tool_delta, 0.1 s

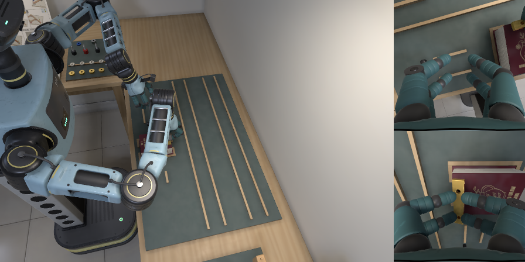R -77 839 557, 0 100 0, -97 0 -23, 5, tips 19 -12 110, 19 10 106, -19 10 106, -19 -12 110. L -162 796 702, 37 93 -1, -4 0 -100, 25, tips 19 21 131, 19 -21 131, -19 -21 131, -19 21 131. Base. Camera 1711, 4 82 58, 100 -5 0

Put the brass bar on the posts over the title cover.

R501499504500500500495t500510491i500489492m500488492r500515486 L500500500500500500500t500500500i500500500m500499500r500500500 B500500500
